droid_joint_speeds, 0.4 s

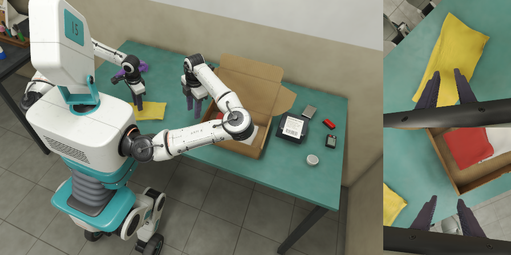R joints 136 60 -117 118 -65 92 -92, 368 -272 160, 0 0 -100, -56 -83 0, 48. L joints 112 17 -107 107 107 -76 52, 381 35 54, 0 4 -100, 53 84 3, 33. Torso joints 259. Base. Camera -360 -579 1018, 58 25 -77, 40 -91 1

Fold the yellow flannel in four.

[0.09, 0.16, 0.00, 0.00, 0.00, 0.13, -0.65, 0.63, 0.01, -0.30, -0.06, -0.37, 0.12, 0.04, 0.58, 0.74, -0.004, 0.000, 0.000, 0.000]
